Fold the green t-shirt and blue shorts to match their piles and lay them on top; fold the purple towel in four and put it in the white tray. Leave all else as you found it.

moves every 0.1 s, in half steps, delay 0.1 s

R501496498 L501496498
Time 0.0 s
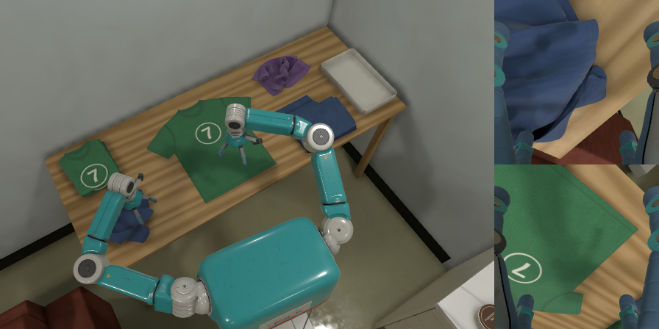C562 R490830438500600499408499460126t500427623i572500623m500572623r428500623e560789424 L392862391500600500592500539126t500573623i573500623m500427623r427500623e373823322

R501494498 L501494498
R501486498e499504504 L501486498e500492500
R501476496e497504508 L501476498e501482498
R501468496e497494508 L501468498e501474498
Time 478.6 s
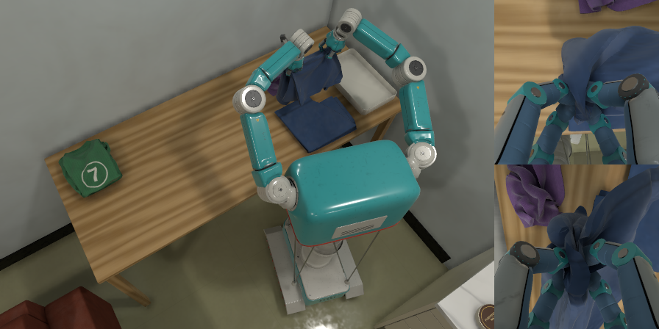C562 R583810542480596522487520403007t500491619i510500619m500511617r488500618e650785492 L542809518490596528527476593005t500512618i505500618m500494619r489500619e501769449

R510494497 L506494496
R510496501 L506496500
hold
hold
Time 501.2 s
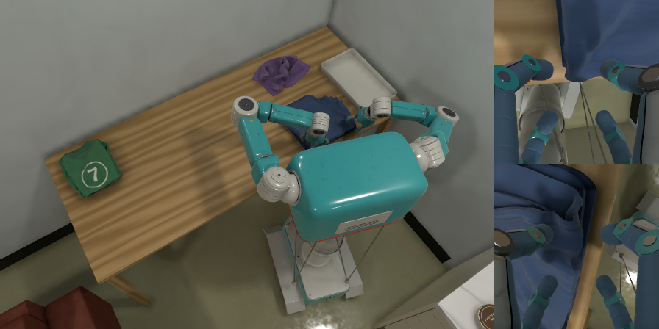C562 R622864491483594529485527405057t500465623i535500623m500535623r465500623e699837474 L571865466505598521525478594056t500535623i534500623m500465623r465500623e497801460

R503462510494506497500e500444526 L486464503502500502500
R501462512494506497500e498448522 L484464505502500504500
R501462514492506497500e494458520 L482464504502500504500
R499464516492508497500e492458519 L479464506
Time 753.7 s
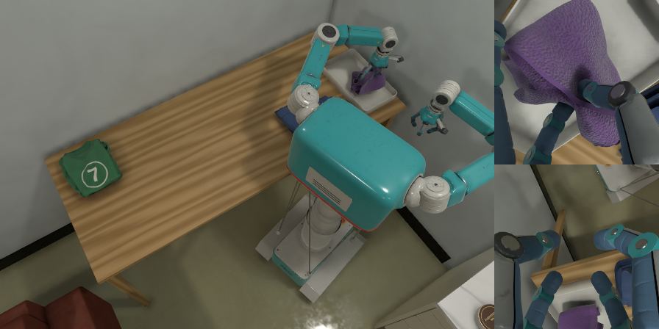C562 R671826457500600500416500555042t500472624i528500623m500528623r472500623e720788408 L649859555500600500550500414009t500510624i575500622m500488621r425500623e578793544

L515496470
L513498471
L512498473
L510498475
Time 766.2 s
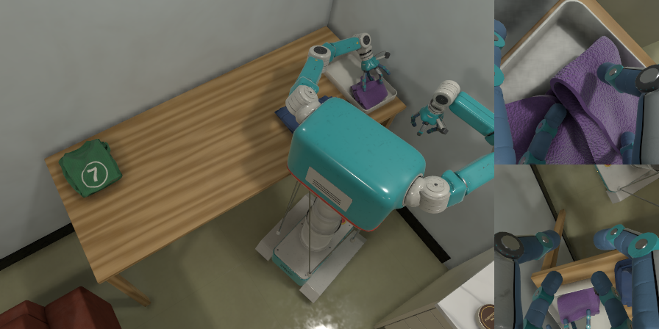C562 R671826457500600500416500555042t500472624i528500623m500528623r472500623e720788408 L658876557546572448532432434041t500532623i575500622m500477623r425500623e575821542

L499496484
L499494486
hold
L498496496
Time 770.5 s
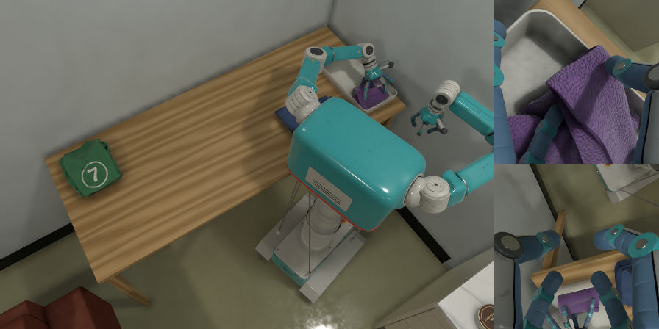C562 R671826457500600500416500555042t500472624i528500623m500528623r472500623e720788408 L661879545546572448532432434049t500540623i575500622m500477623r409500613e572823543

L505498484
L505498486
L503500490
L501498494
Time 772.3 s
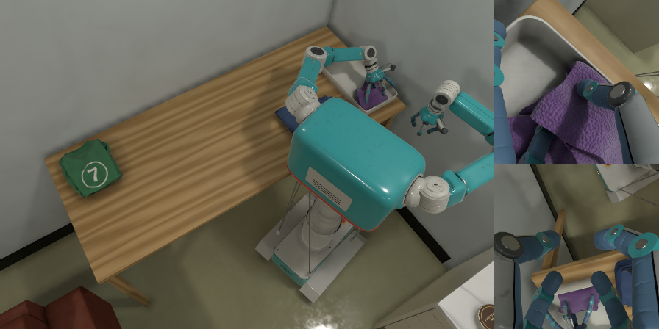C562 R671826457500600500416500555042t500472624i528500623m500528623r472500623e720788408 L662880542546572448532432434020t500510624i575500622m500476623r409500613e572822543

hold
Lt500483488m500509501
Lt500478483m500516495
Lm500517494
Lm500519491
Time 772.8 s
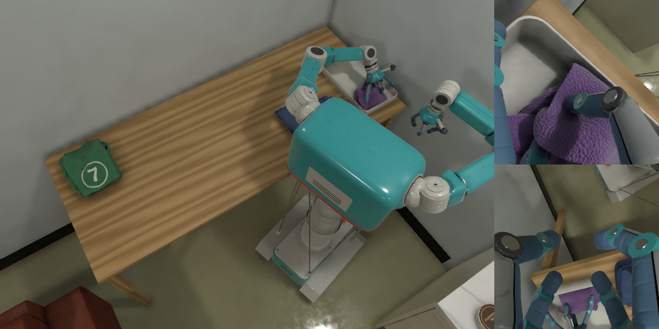C562 R671826457500600500416500555042t500472624i528500623m500528623r472500623e720788408 L662880542546572448532432434003t500496615i575500622m500480624r409500613e572822543

Lm500518492
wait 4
L498494500502500500500
L496488502502500502500
L494482505504500504500
L493478507504500504500
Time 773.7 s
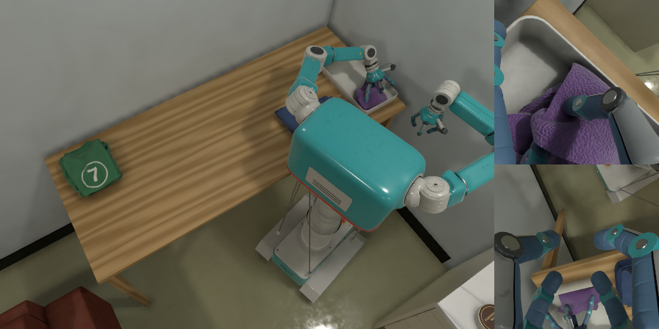C562 R671826457500600500416500555042t500472624i528500623m500528623r472500623e720788408 L662879542546573449532433433002t500495614i575500622m500480624r409500613e571822543

L493474507505500506500
L491472509507500507500
L493472509507500505500m500518492
L493474509507500505500
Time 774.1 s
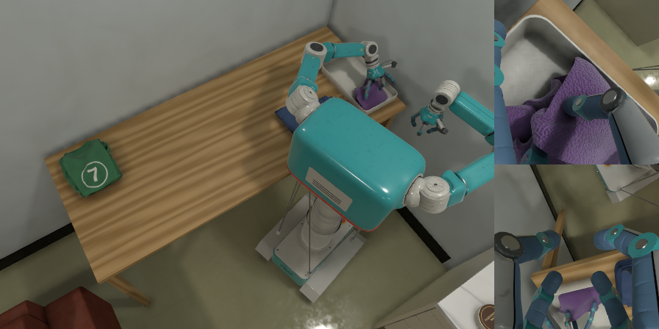C562 R671826457500600500416500555042t500472624i528500623m500528623r472500623e720788408 L660874544542577452535438430001t500495614i575500622m500481624r409500613e571817545

L491474509507500505500
L491474507505500506500
L494480505502500504500
L496486504502500504500
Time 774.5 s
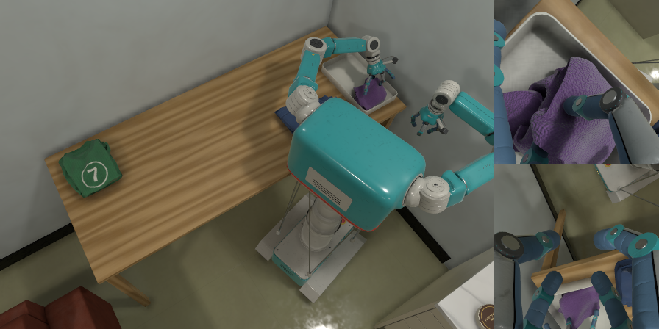C562 R671826457500600500416500555042t500472624i528500623m500528623r472500623e720788408 L658870546539581456538442428001t500495614i575500622m500481623r409500613e570813546

L496492502
hold
hold
L500496498
hold
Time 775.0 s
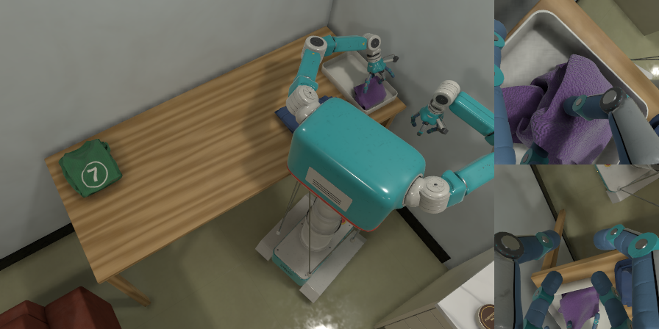C562 R671826457500600500416500555042t500472624i528500623m500528623r472500623e720788408 L658868547538582457539444427001t500495614i575500622m500481623r409500613e570811546

hold
L498494498502500500500
L498488500504500502500
L498482502506500503500
L498478502509500505500
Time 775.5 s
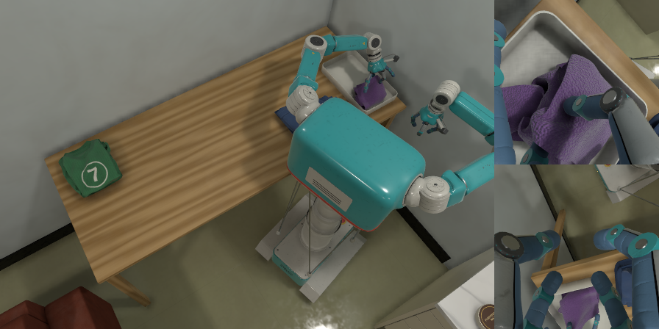C562 R671826457500600500416500555042t500472624i528500623m500528623r472500623e720788408 L658867547537583458539445426001t500495614i575500622m500481623r409500613e570810546

L496474504509500509500
L496468504511500509500
L497464506513500511500
L497462508515500513500
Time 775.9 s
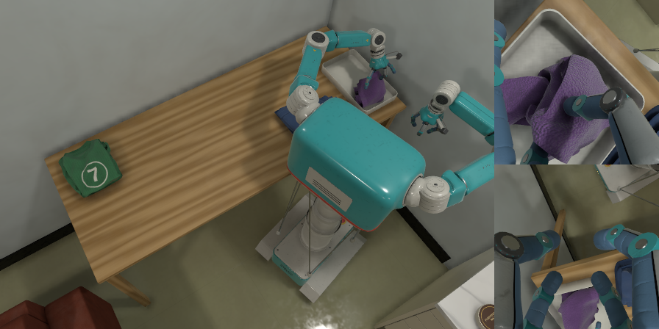C562 R671826457500600500416500555042t500472624i528500623m500528623r472500623e720788408 L658862548532588465542454422001t500495614i575500622m500481624r409500613e571805546

L497460508515500513500
L495458509515500511500
L493460509515500511500
L495460509515500511500
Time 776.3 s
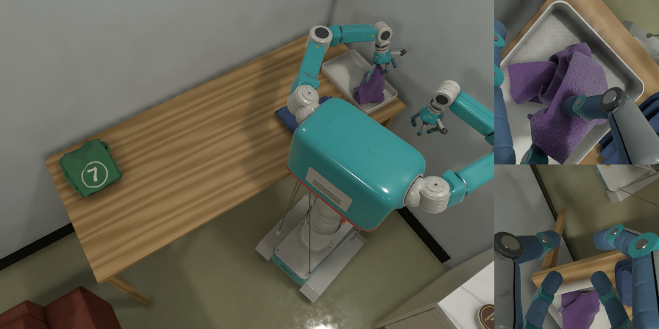C562 R671826457500600500416500555042t500472624i528500623m500528623r472500623e720788408 L657854551524594475546467417000t500495614i575500622m500481624r409500613e573798546

L495462509515498511500
L495460511515498511500
L495460511515500511500
L493462509515500511500
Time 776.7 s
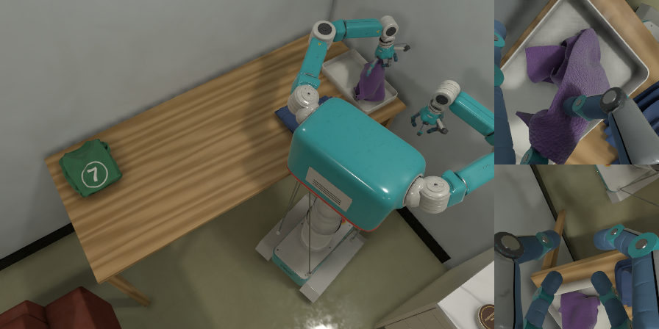C562 R671826457500600500416500555042t500472624i528500623m500528623r472500623e720788408 L655846554516598486549480415000t500494614i575500622m500481624r409500613e575791545

L493462509515500511500
L493462511515500511500
L493462513513500511500
L493464513513500509500
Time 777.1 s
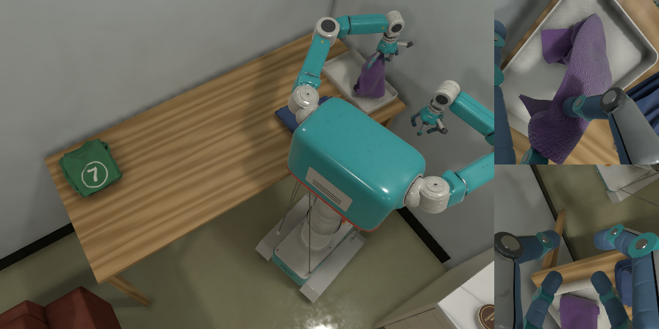C562 R671826457500600500416500555042t500472624i528500623m500528623r472500623e720788408 L654839556508600498550494413000t500494613i575500622m500481624r409500613e577785544

L495466511513500509500
L495468509513500509500
L495474507511498507500
L495478507509498505500
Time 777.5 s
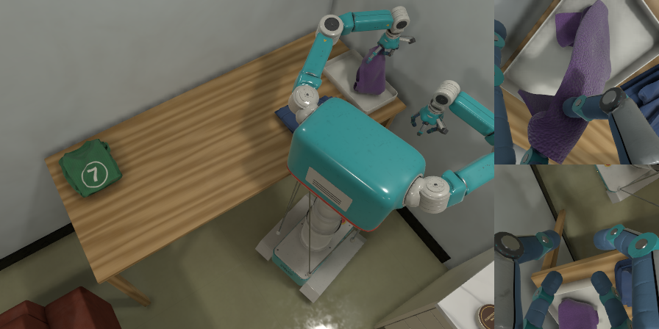C562 R671826457500600500416500555042t500472624i528500623m500528623r472500623e720788408 L653832559502600507550505413000t500494613i575500622m500481624r409500613e580780542

L494484505506500503500
L496486502504500502500
L498492500502500502500
hold
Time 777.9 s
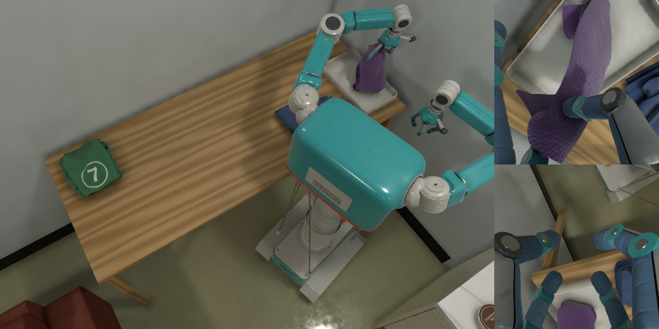C562 R671826457500600500416500555042t500472624i528500623m500528623r472500623e720788408 L652829560500599511550510414000t500494613i575500622m500481624r409500613e581778541

hold
L498496498
hold
hold
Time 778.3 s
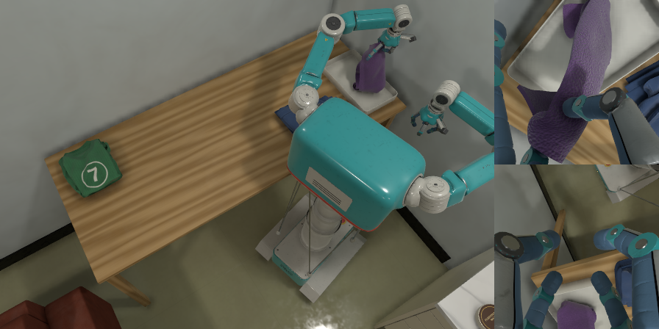C562 R671826457500600500416500555042t500472624i528500623m500528623r472500623e720788408 L652829561499599511550510414000t500494613i575500622m500481624r409500613e581778541

hold
hold
hold
hold
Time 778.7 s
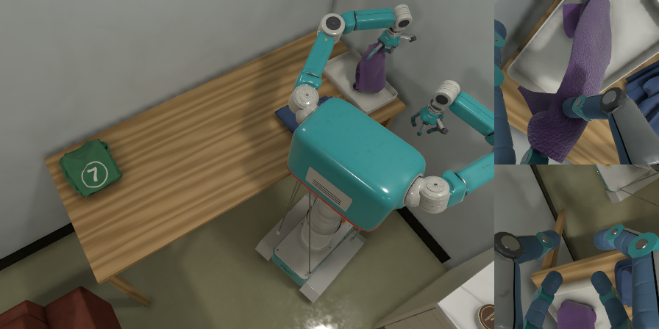C562 R671826457500600500416500555042t500472624i528500623m500528623r472500623e720788408 L652829561499599511550510414000t500494613i575500622m500481624r409500613e581778541

hold
hold
hold
hold
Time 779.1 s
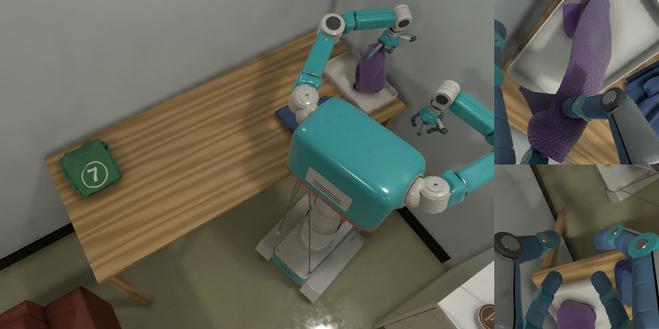C562 R671826457500600500416500555042t500472624i528500623m500528623r472500623e720788408 L652829561499599511550510414000t500494613i575500622m500481624r409500613e581778541

hold
hold
hold
hold
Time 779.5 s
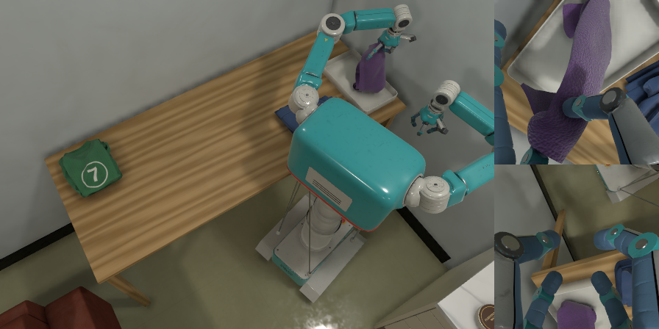C562 R671826457500600500416500555042t500472624i528500623m500528623r472500623e720788408 L652829561499599511550510414000t500494613i575500622m500481624r409500613e581778541

hold
L498494498
L496490498502500500500
L494484499504500502500
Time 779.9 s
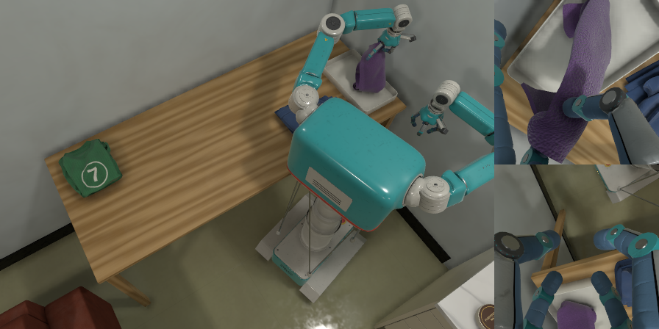C562 R671826457500600500416500555042t500472624i528500623m500528623r472500623e720788408 L652829561499599511550510414000t500494613i575500622m500481624r409500613e581778541

L494480501504500504500
L492474501504500504500e499480494
L492470499506500503500
L490466499508500503500
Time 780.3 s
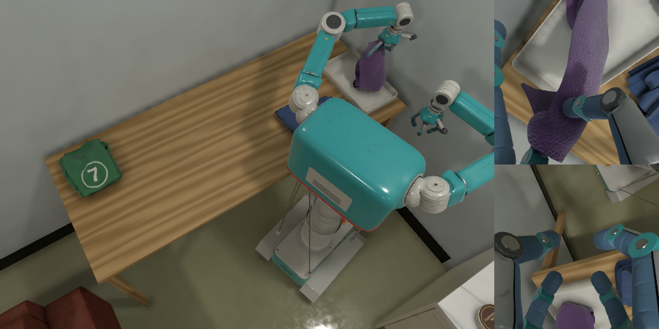C562 R671826457500600500416500555042t500472624i528500623m500528623r472500623e720788408 L651825561497599515550514414000t500494613i575500622m500481624r409500613e581775540

L488464499509500505500
L488462499509498505500
L488460499509498505500
L488460499509500505500
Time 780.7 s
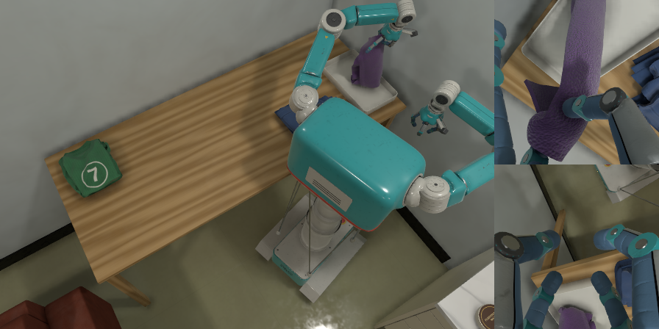C562 R671826457500600500416500555042t500472624i528500623m500528623r472500623e720788408 L648818561493598521550522416000t500494613i575500622m500481624r409500613e580771539

L488460497509500505500
L488462497509500505500
L488462497509500505500
L490460497508500503500
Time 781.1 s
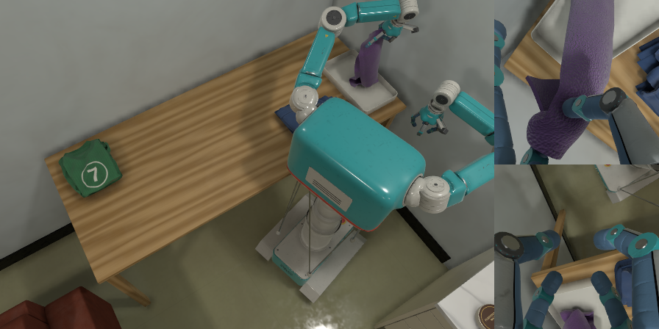C562 R671826457500600500416500555042t500472624i528500623m500528623r472500623e720788408 L646810561490596527549529417000t500494613i575500622m500481624r409500613e580767537

L488460497506500503500
L488460497506500503500
L488462497506500503500
L488462497506500503500
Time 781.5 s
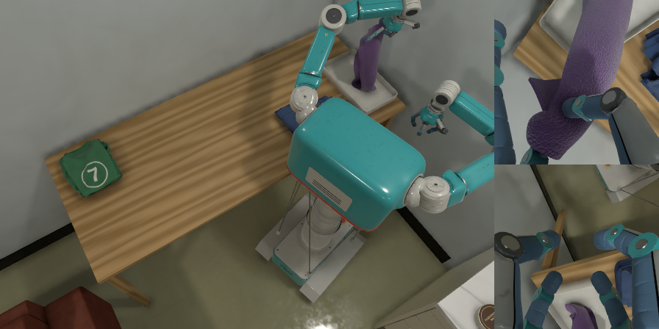C562 R671826457500600500416500555042t500472624i528500623m500528623r472500623e720788408 L644802561487594532548534419000t500494613i575500622m500481624r409500613e579763536

L488462497504500504500
L489460495506500503500e499472484
L489462495506500503500e496466480
L489464495504500504500e496470482
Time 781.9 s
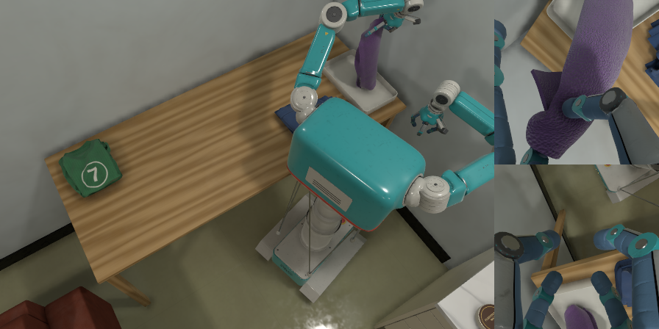C562 R671826457500600500416500555042t500472624i528500623m500528623r472500623e720788408 L641794561485592537547539421000t500494613i575500622m500481624r409500613e578758533

L489470495504500504500e497478486
L492474497m500518491e497482488
L494478497502500502500e499484490
L496482496e499488492
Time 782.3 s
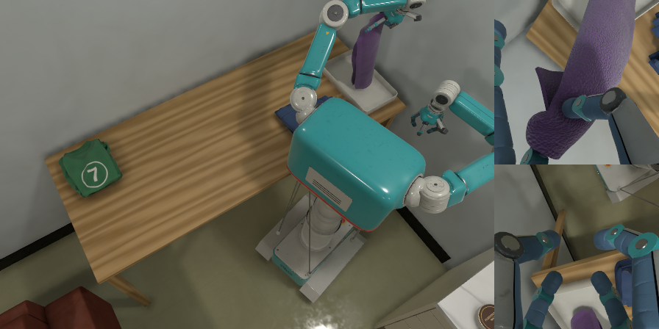C562 R671826457500600500416500555042t500472624i528500623m500528623r472500623e720788408 L640789561483591539546542422000t500493613i575500622m500481624r409500613e578753530

L496486496502500500500
L496492498502500500500
hold
hold
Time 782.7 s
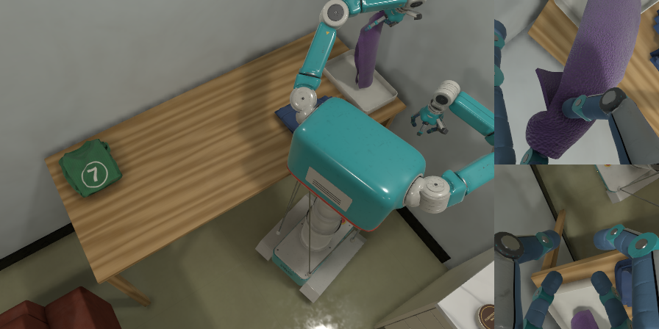C562 R671826457500600500416500555042t500472624i528500623m500528623r472500623e720788408 L639787560483590540546543422000t500493613i575500622m500481624r409500613e577751529

hold
hold
hold
hold
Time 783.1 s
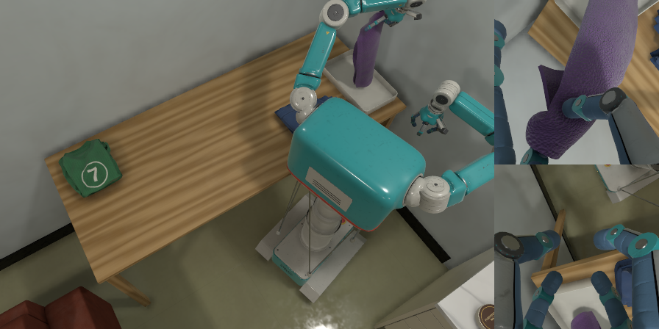C562 R671826457500600500416500555042t500472624i528500623m500528623r472500623e720788408 L639787560483590540546543422000t500493613i575500622m500481624r409500613e577751529

hold
hold
hold
hold
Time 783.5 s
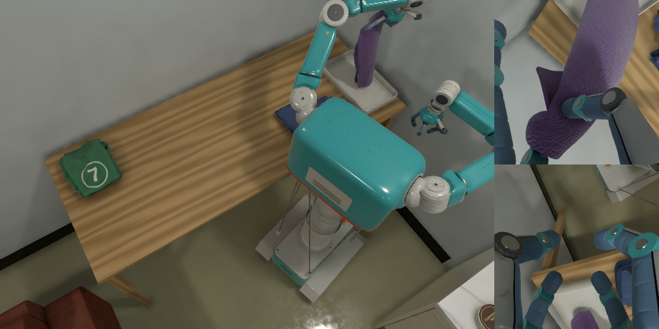C562 R671826457500600500416500555042t500472624i528500623m500528623r472500623e720788408 L639787560483590540546543422000t500493613i575500622m500481624r409500613e577751529

hold
hold
hold
hold
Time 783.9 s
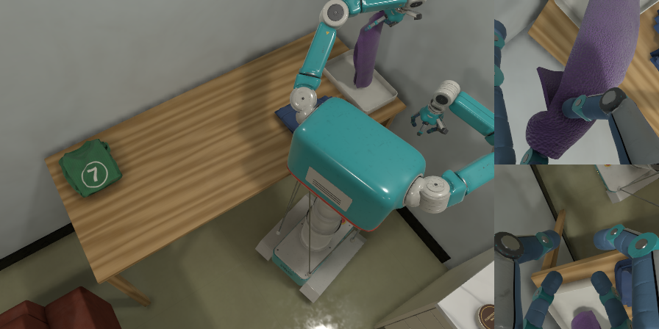C562 R671826457500600500416500555042t500472624i528500623m500528623r472500623e720788408 L639787560483590540546543422000t500493613i575500622m500481624r409500613e577751529

hold
hold
hold
hold
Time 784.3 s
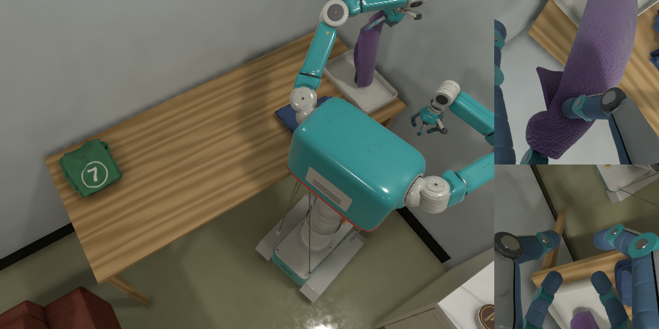C562 R671826457500600500416500555042t500472624i528500623m500528623r472500623e720788408 L639787560483590540546543422000t500493613i575500622m500481624r409500613e577751529

hold
hold
hold
hold
